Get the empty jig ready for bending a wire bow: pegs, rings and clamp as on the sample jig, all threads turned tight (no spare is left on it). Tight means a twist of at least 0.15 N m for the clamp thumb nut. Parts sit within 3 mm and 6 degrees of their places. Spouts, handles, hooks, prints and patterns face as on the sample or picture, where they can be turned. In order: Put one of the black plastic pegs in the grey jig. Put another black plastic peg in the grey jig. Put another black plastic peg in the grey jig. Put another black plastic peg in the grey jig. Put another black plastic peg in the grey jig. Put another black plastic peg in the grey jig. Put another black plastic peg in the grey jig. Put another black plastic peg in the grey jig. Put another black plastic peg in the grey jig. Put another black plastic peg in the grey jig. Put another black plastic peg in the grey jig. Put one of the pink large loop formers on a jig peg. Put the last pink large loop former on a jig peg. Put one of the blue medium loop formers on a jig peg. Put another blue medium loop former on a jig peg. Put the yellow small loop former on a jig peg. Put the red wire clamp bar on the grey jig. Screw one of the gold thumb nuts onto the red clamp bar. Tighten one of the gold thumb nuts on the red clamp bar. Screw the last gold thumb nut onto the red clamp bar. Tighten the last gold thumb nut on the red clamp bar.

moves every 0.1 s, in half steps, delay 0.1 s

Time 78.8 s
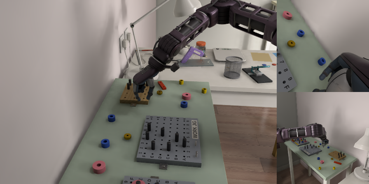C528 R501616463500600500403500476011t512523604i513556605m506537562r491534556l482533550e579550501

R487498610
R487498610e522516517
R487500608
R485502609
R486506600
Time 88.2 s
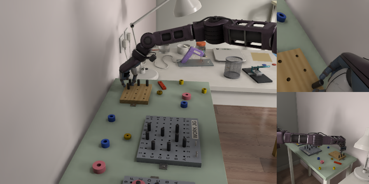C528 R487626504500600500403500476011t513522604i513556606m506537562r492534555l482533550e572568497

R501500496t500505500i501494500
R501502496
Ri500494500
Rt500504500i500494500
Rt499504500i500494500
Ri501493500
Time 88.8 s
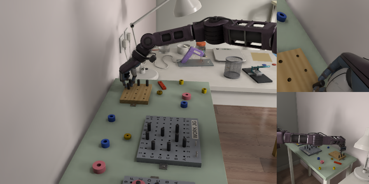C528 R487626504500600500403500476003t513528605i513549606m506537562r492534555l482533550e572568497

Rt500503499i501495498
R502496498t501508497i502491496m500500498r500500498l500500498
R502482498t502512495i502488494m500500497
R502464496i502489495r500500497e500474504
R506444485t502513496i502488496m500500497l501500498
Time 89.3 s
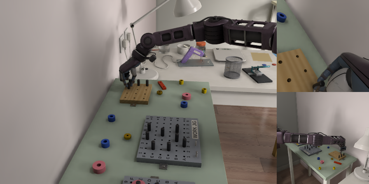C528 R487624504500600500403500476001t512528604i514547605m506537560r492534554l482533548e572566497

R514432470m500500497r500500498
R527448440r500500498l501500498
R537470411m500500497r500500498l500500498
R543488392
R547496388t502511496m500500497r500500498l500500498e523458509
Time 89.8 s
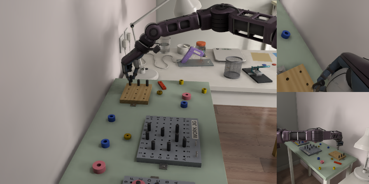C528 R492613491500600501403500476000t513529604i514548606m506537556r492534551l483533546e580555502

R547500388
R547500388
R547498388m500501498r499501498l500501499
R549498387
R547498388
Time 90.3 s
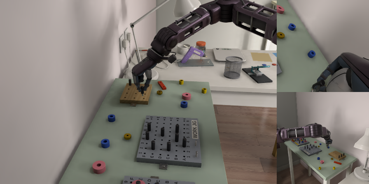C528 R504613463500600501403500476001t513529604i514547606m506537553r492534548l482534544e581548501

R545502390e473490479
R538520403e467502476
R532536419t503512496r500501499l500501499e465516476
R520546451
R509542479
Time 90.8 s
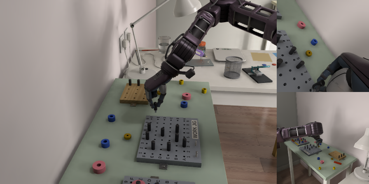C528 R513618440500600500403500476001t513529604i514547606m506538552r491535547l482535543e573550496

R503528496
hold
hold
hold
R500500498
R496500499
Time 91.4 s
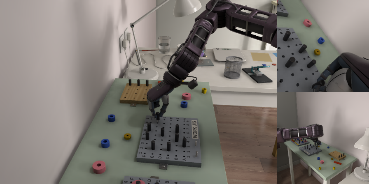C528 R514622439500600500403500476001t513529604i514547606m506538552r491535547l482535542e572552496

R496502499
R500506498
R502510498
R502510498
R500510498
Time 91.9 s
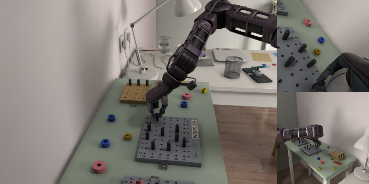C528 R513624439500600500403500476001t513529604i514547606m506538552r491535547l482535542e571553496

R500508498
R502508498t502506499i501494498
R502504498t499500500i500500501
Rt500498500i500502500
Rt500496499i500504499
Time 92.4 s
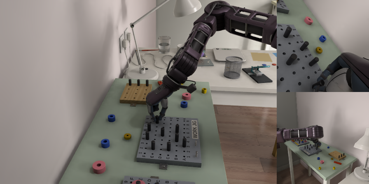C528 R513626439500600500403500476003t513528604i514549607m506538552r491535547l482535542e571555495

Rt500494500i499507498m500499502r500500501l500500501
Rt500494500m500499506r500499505l500498504
Rt499498500m500499507r500499504l500499503
Rt499501500i499501500m500499506l501498505
Rm500500504r500500502
